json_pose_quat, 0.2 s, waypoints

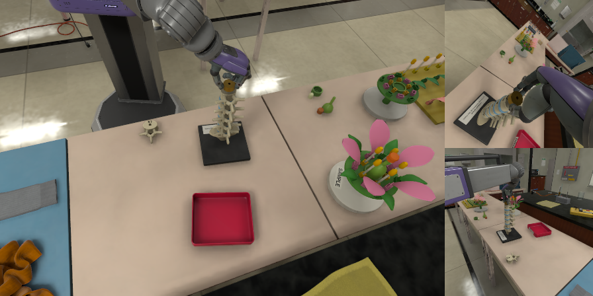R 536 522 1070, 0 0 -100, -27 96 0, 26, tips 15 26 122, 23 67 123, 6 67 122, -8 28 64, -17 31 56. Base. Camera 1023 482 1551, -51 4 -86, -1 100 6
{"arm": {"position": [0.536, 0.522, 1.070], "rotation": [0.001, -0.136, 0.991, 0.000], "gripper": 0.026, "thumb": [0.015, 0.026, 0.122], "index": [0.023, 0.067, 0.123], "middle": [0.006, 0.067, 0.122], "ring": [-0.008, 0.028, 0.064], "little": [-0.017, 0.031, 0.056]}, "base": [0.000, 0.000, 0.000]}

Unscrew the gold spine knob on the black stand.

{"arm": {"position": [0.535, 0.522, 1.071], "rotation": [0.001, -0.097, 0.995, 0.000], "thumb": [0.015, 0.025, 0.122], "index": [0.023, 0.068, 0.123], "middle": [0.006, 0.068, 0.122], "ring": [-0.008, 0.028, 0.065], "little": [-0.017, 0.031, 0.057]}, "base": [0.001, 0.000, 0.000]}
